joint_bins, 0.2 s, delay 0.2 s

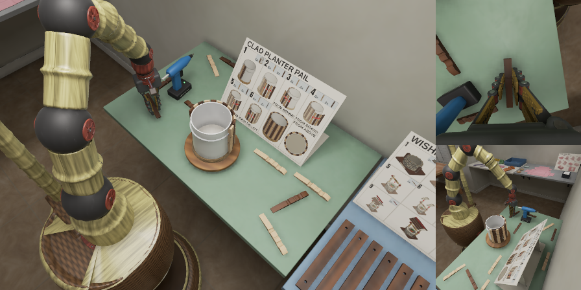R joints -35 16 21 108 0 35 -35, 444 290 27, 0 -1 -100, -94 33 0, 18. Torso joints 123. Base. Camera 23 -472 1001, 40 38 -83, 69 -72 0

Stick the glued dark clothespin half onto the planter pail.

125 127 123 125 113 149 130 28 128 128 128 128
